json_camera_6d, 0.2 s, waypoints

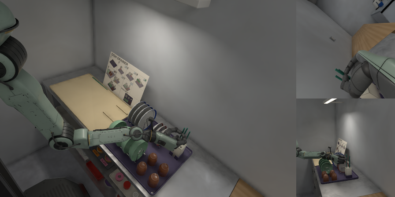R 190 193 965, 77 -23 60, 57 66 -49, 0, tips 22 44 129, 25 65 130, 8 53 82, -13 50 73. Base. Camera 1729, 16 -76 -63
{"arm": {"position": [0.190, 0.193, 0.965], "rotation": [0.284, -0.715, -0.638, 0.571, 0.661, -0.487], "gripper": 0.000, "thumb": [0.022, 0.044, 0.129], "index": [0.025, 0.065, 0.130], "middle": [0.008, 0.053, 0.082], "ring": [-0.013, 0.050, 0.073]}, "base": [0.000, 0.000, 0.000]}

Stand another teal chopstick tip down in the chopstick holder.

{"arm": {"position": [0.188, 0.204, 0.972], "rotation": [0.288, -0.711, -0.641, 0.569, 0.666, -0.483], "gripper": 0.000, "thumb": [0.023, 0.047, 0.128], "index": [0.026, 0.062, 0.129], "middle": [0.008, 0.053, 0.082], "ring": [-0.013, 0.050, 0.072]}, "base": [0.000, 0.000, 0.001]}
